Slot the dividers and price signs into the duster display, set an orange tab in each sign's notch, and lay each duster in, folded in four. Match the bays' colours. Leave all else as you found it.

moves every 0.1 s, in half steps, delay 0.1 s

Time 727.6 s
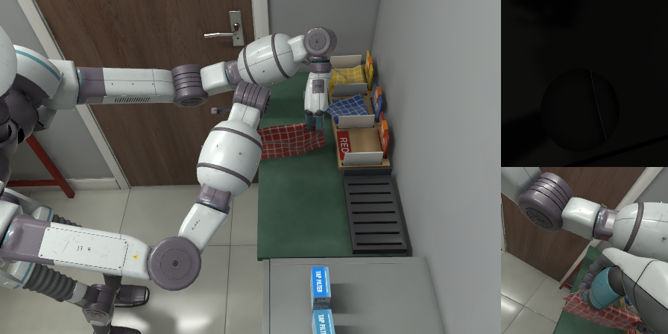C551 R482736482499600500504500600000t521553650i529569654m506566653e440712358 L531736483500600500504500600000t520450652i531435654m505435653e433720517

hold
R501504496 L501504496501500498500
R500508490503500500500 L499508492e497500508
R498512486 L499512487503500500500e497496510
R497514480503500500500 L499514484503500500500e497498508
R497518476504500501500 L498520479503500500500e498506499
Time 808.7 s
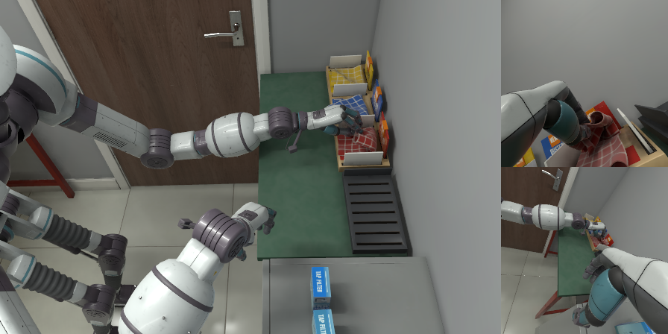C551 R482732381500600500553500585071t521513653i529604655m505603654e397709279 L568755492581558502442581499000t520456653i527437655m506441653e398770496

L489502502500500497500
L487502501
L486504502500500497500
L488502504
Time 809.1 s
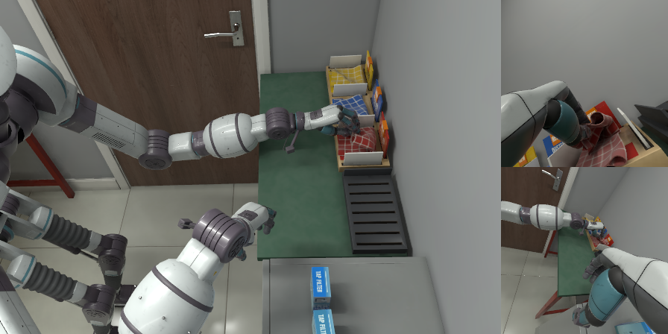C551 R482732381500600500553500585071t521513653i529604655m505603654e397709279 L566755492582557501443582499000t520456653i527437655m506441653e395771496

L488504504500500497500
L489502502
L489504502500500497500
L490500500
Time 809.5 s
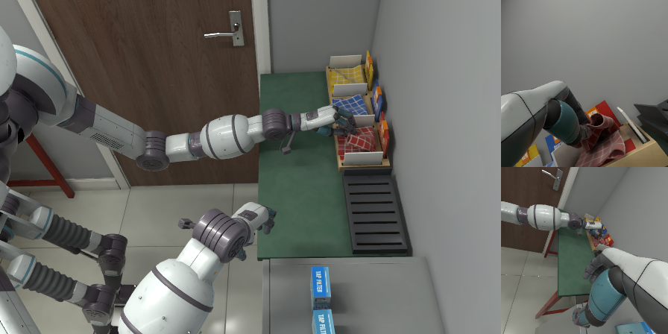C551 R482732381500600500553500585071t521513653i529604655m505603654e397709279 L563756493583556501444583499000t520456653i527437655m506441653e393773497

L492502501
L494500501501500498500
hold
hold
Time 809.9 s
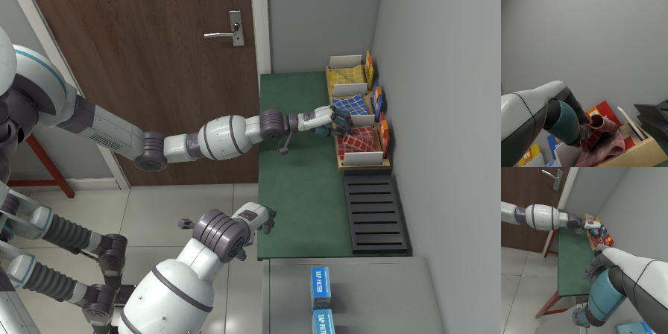C551 R482732381500600500553500585071t521513653i529604655m505603654e397709279 L561756493584555501445584499000t520456653i527437655m506441653e391774497

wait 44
L500502500
L500504500
L498506499499502502500
L498508499
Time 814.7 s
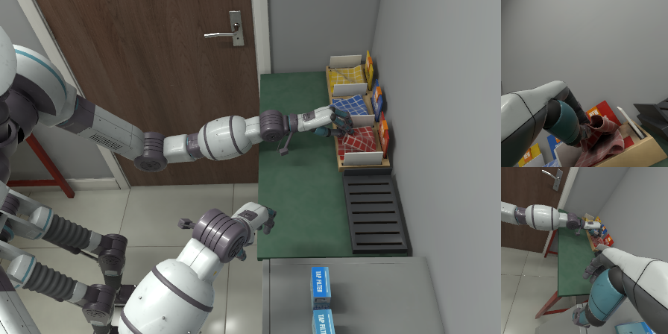C551 R482732381500600500553500585071t521513653i529604655m505603654e397709279 L561756493584555501445584499000t520456653i527437655m506441653e391774497

L497508500
L498510499500500503500
L497508498
L498508496
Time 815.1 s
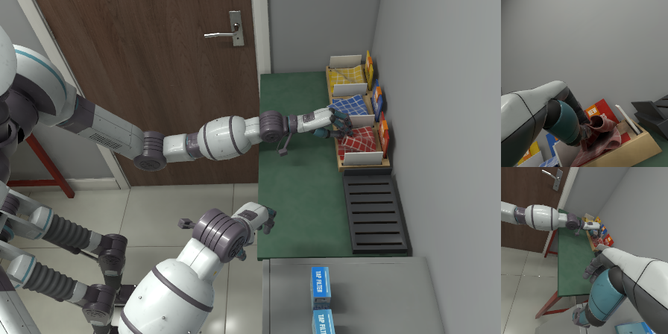C551 R482732381500600500553500585071t521513653i529604655m505603654e397709279 L561758493583556501444583499000t520456653i527437655m506441653e390774498

L498510496499502502500
L498510496
L496508495502502501500
L497508490502502501500
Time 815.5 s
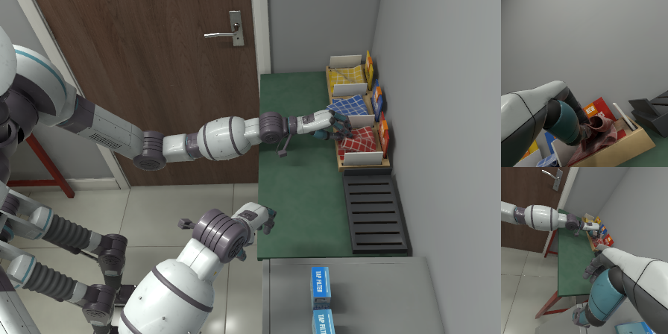C551 R482732381500600500553500585071t521513653i529604655m505603654e397709279 L560760492582557500443582499000t520456653i527437655m506441653e389774498

L497506493
L497508493499502502500
L497508493
L499506494500500503500
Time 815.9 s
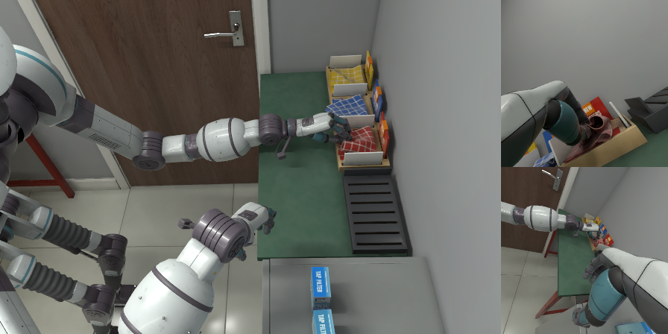C551 R482732381500600500553500585071t521513653i529604655m505603654e397709279 L560762490582557499443582501000t520456653i527437655m506441653e389775499

L499506494
L499502494
L499504494499500502500
hold
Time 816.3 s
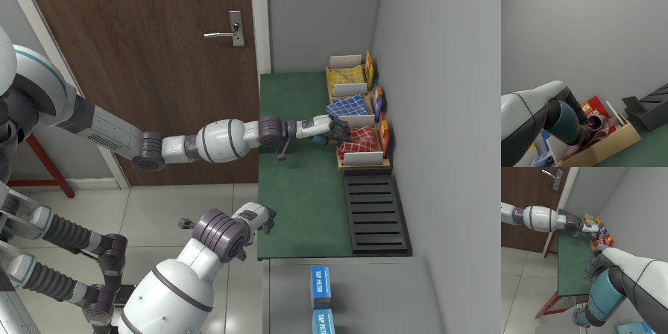C551 R482732381500600500553500585071t521513653i529604655m505603654e397709279 L559763489581559499441581501000t520456653i527437655m506441653e388775498

hold
L500500500
Lt504475491i502518493m500506497
L501498498t503487495i503506497m500495500
L503496500500500503500t502509499i503482501m500477502
L504496501t501525500i501467501m500463502
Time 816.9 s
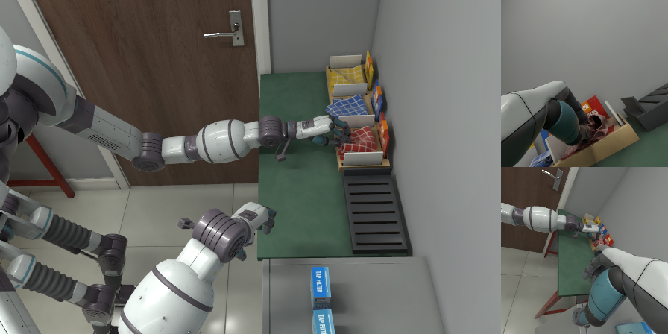C551 R482732381500600500553500585071t521513653i529604655m505603654e397709279 L559763489581559499441581500000t521456653i529437655m505441653e389775497

L504496501500500503500t500531501i500469500m500471501
L503498500500500503500t500521501i500478499m500483500
L503500500t500514500m500492499
L504502501500500503500t500513500
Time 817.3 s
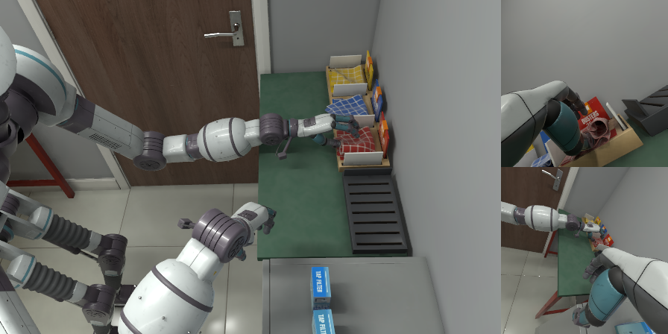C551 R482732381500600500553500585071t521513653i529604655m505603654e397709279 L560761488580560499440580501049t522475653i530405655m506406655e390774498

L504502501499500504500t500514500i500499500
L504502501t499514500
L504502501500500503500t499513500
L504502501502500504500t499513500
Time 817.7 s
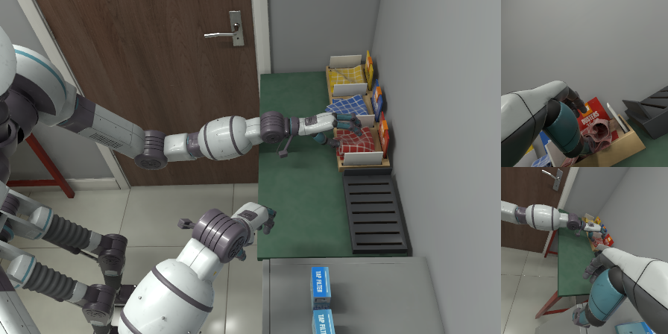C551 R482732381500600500553500585071t521513653i529604655m505603654e397709279 L561760489579562499438579500059t522480653i530401655m505401654e391773498

L504502501
L504502501500500503500
L504504501499500504500
L504502501
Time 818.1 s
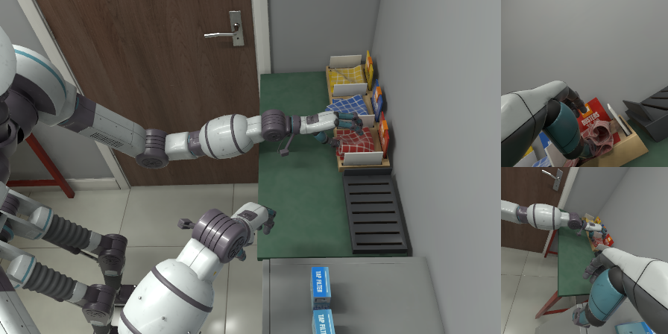C551 R482732381500600500553500585071t521513653i529604655m505603654e397709279 L562759489577563499437577501064t522485653i530401655m505401654e393772499

L503502502500500503500
L504502501t499506501
L504500501500500503500t499504501
L504500501
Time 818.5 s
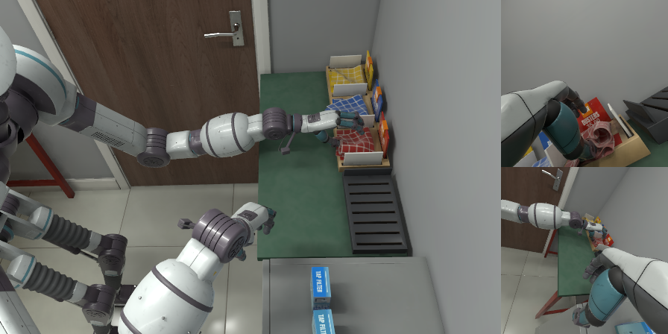C551 R482732381500600500553500585071t521513653i529604655m505603654e397709279 L562759489576565499435576501066t522488653i530401655m505401654e394772499

L504500501500500503500t499501500
L504498501500500503500t499500500
L504496501500500503500t499499500
Lt500497500
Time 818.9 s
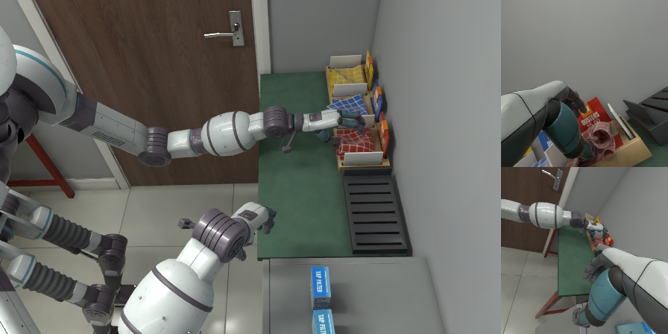C551 R482732381500600500553500585071t521513653i529604655m505603654e397709279 L563758489575567499433575501067t521489654i530401655m505401654e395771500

Lt500495500
Lt501496500
hold
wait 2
L500500500500498500500
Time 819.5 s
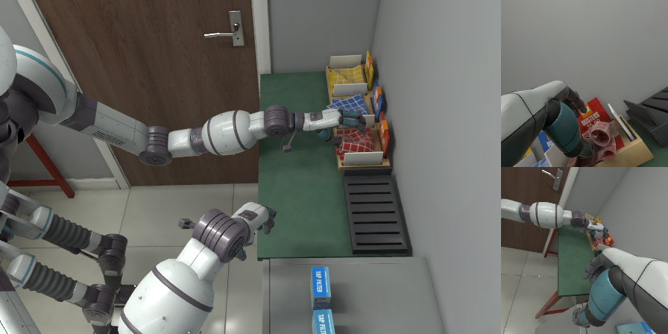C551 R482732381500600500553500585071t521513653i529604655m505603654e397709279 L563758489574567499433574501063t521484654i530401655m505401654e396770500

L500500503
L502500504500498500500
L503498507500496500500
L501498508
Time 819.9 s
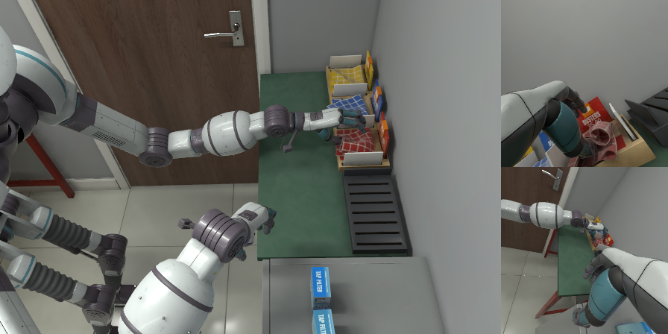C551 R482732381500600500553500585071t521513653i529604655m505603654e397709279 L564758490574567500433574500063t521484654i530401655m505401654e396770499

L502498511500496500500
L502498511
L501498508500498500500
L502498511
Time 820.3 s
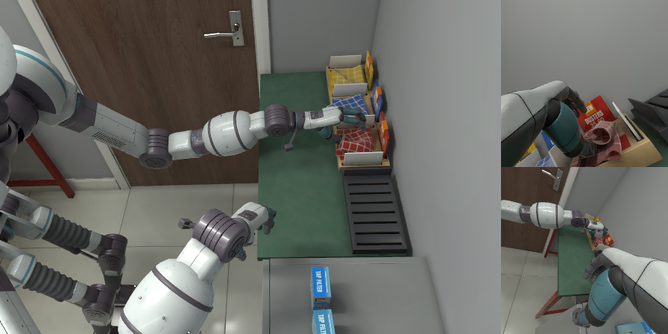C551 R482732381500600500553500585071t521513653i529604655m505603654e397709279 L564758492574567502433574498063t521484654i530401655m505401654e396771497

L501500513
L501500513
L502500511
L502500511
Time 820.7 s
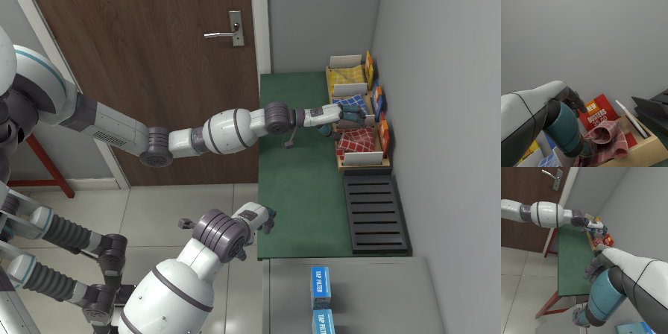C551 R482732381500600500553500585071t521513653i529604655m505603654e397709279 L564758494574567502433574498063t521484654i530401655m505401654e396770499

L500500510
L499500512
L501500513
L502500511
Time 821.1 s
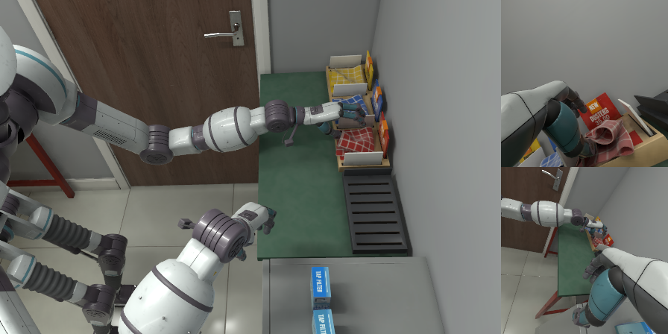C551 R482732381500600500553500585071t521513653i529604655m505603654e397709279 L564757497574567502433574498063t521484654i530401655m505401654e396770501

L501500508
hold
L500500503
hold
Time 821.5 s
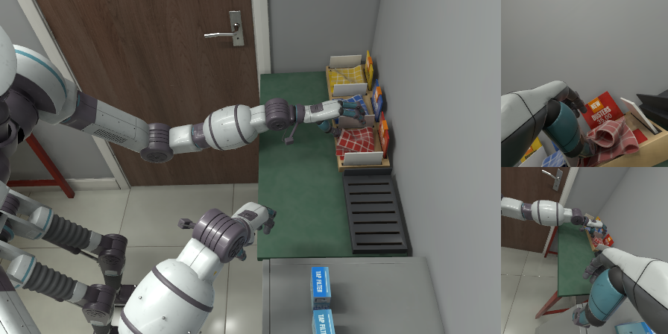C551 R482732381500600500553500585071t521513653i529604655m505603654e397709279 L565757498574567502433574498063t521484654i530401655m505401654e396769502

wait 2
L497500500
L493500500
L490502500
L487502501
L484500501
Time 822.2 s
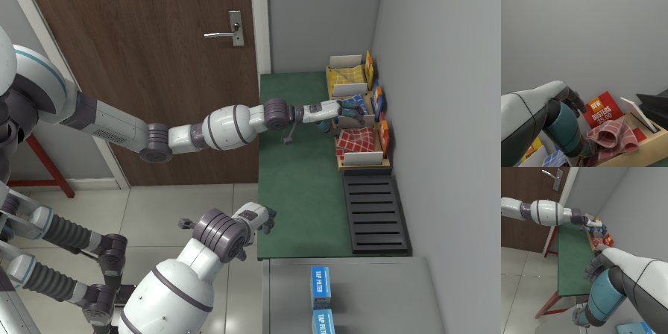C551 R482732381500600500553500585071t521513653i529604655m505603654e397709279 L563757499574567502433574498063t521484654i530401655m505401654e395770503

L484500501
L484500501
L482500502
L482502502
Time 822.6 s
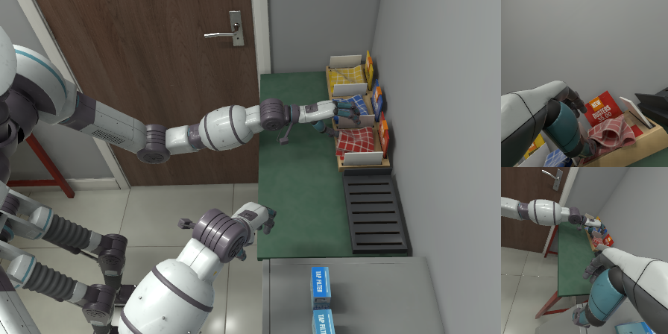C551 R482732381500600500553500585071t521513653i529604655m505603654e397709279 L560758499574567502433574498063t521484654i530401655m505401654e392771503

L482502502
L484498501
L486496500
L487494498
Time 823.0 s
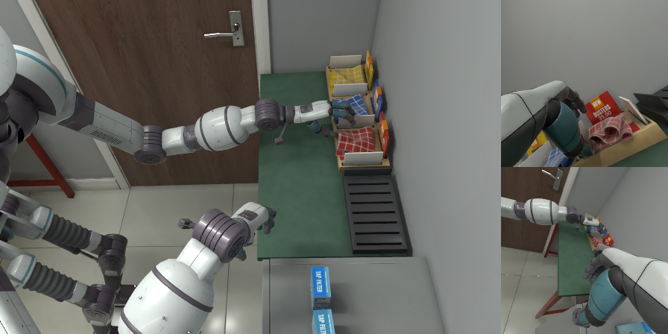C551 R482732381500600500553500585071t521513653i529604655m505603654e397709279 L556758499574567502433574498063t521484654i530401655m505401654e389773504

L490492497500502500500
L492488497
L493484495
L493484493499502502500
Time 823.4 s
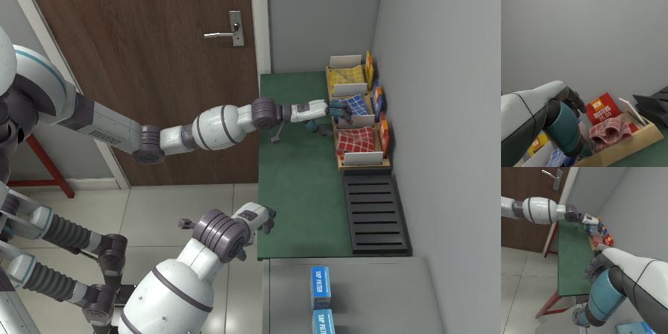C551 R482732381500600500553500585071t521513653i529604655m505603654e397709279 L554756498574567502433574498063t521484654i530401655m505401654e387774505

L495484494
L496484495500502503500
L497484493
L502484494
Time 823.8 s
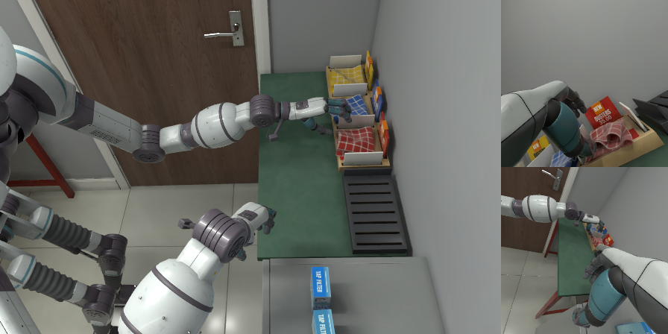C551 R482732381500600500553500585071t521513653i529604655m505603654e397709279 L553752497573568501432573499063t521484654i530401655m505401654e388773506

L502484494
L502484494499502502500
L502484494
L502484497
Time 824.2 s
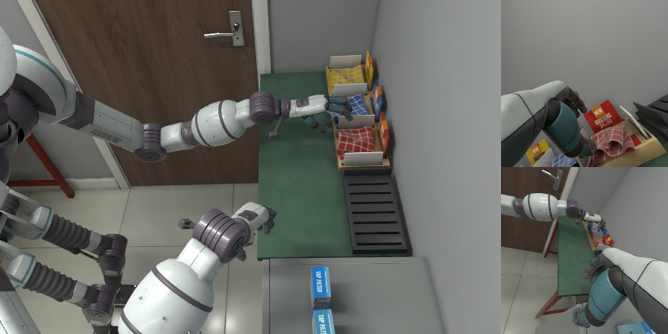C551 R482732381500600500553500585071t521513653i529604655m505603654e397709279 L553749496573569500431573499063t521484654i530401655m505401654e389772507

L502486497502500501500
L502488497
L501492498
hold
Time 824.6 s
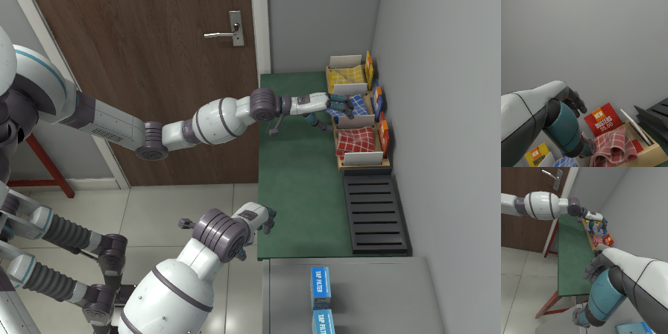C551 R482732381500600500553500585071t521513653i529604655m505603654e397709279 L553746495572569500431572500063t521484654i530401655m505401654e391771507

hold
hold
L503500500
L505500496
L508500496
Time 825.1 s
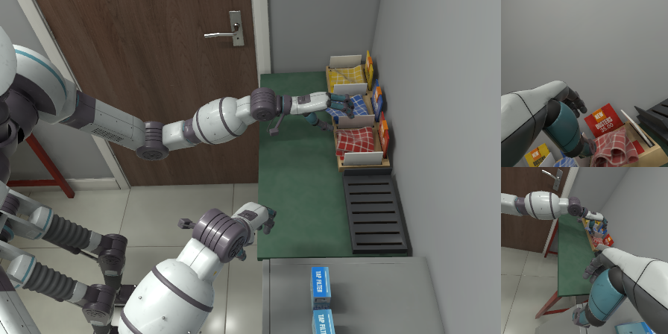C551 R482732381500600500553500585071t521513653i529604655m505603654e397709279 L554745495572569500431572500063t521484654i530401655m505401654e391771507

L509502494499502502500
L509502494
L510502497500500500500
L511502495
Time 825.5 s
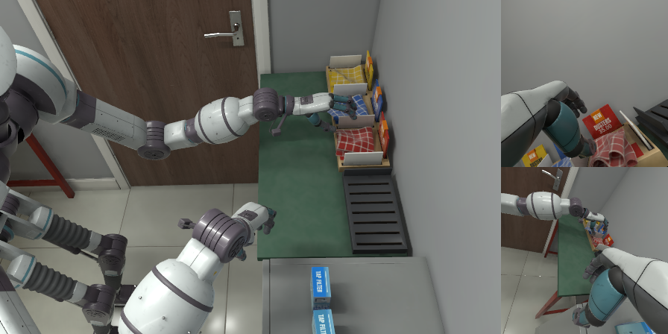C551 R482732381500600499553500585071t521513653i529604655m505603654e397709279 L556746494572570499430572500063t521484654i530401655m505401654e393770507

L510502493
L510502493
L509502494
L511502495
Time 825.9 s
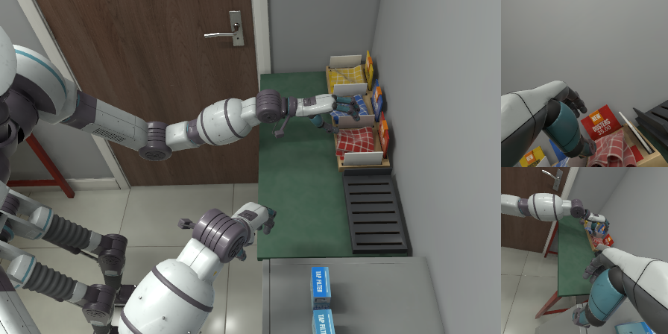C551 R482732381500600499553500585071t521513653i529604655m505603654e397709279 L558746492572569500431572500063t521484654i530401655m505401654e395770505

L509502494
L509502494
L509500494
L511500495
